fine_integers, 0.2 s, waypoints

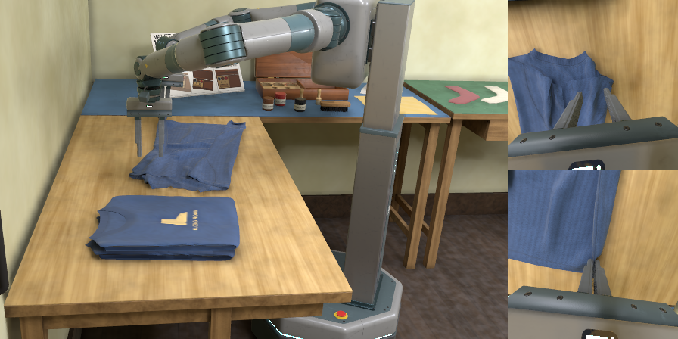R 700 28 47, 6 3 -100, 89 45 6, 4. L 514 492 77, 0 0 -100, 90 44 0, 52. Base. Camera -289 2004 710, 28 -89 -37, -95 -32 5
70021,2826,4655,16301,26449,840,398,51397,49162,7740,-16546,-26691,-63,5163,0,0,0

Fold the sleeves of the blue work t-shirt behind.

70006,2822,4667,16301,26449,841,608,50931,48986,7698,-16543,-26693,-58,4863,2,-1,2
